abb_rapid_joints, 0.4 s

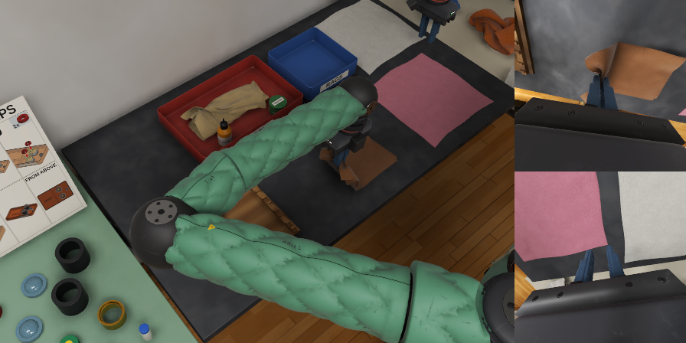R joints 96 65 -104 101 92 -83 -55, 755 -460 86, -4 0 -100, 100 0 -4, 24. L joints 87 37 -95 125 83 -89 89, 587 49 80, 0 6 -100, 0 -100 -6, 4. Torso joints 672. Base. Camera 106 683 1091, 46 -37 -81, -62 -78 0
T_ROB_R: MoveAbsJ [96.1,64.9,-104.2,101.1,92.0,-82.6,-54.5], vmax, fine, tool0;
T_ROB_R: g_MoveTo 23.9;
T_ROB_L: MoveAbsJ [87.0,36.6,-95.1,124.8,83.2,-89.0,88.6], vmax, fine, tool0;
T_ROB_L: g_MoveTo 3.8;
Set_torso [671.6];
Set_base [0.0,0.0,0.0];

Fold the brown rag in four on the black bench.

T_ROB_R: MoveAbsJ [95.7,64.8,-104.4,101.1,91.8,-82.1,-54.4], vmax, fine, tool0;
T_ROB_L: MoveAbsJ [88.0,33.1,-95.8,123.1,84.3,-92.3,90.5], vmax, fine, tool0;
T_ROB_L: g_MoveTo 0.0;
Set_torso [677.6];
Set_base [0.1,0.0,0.0];
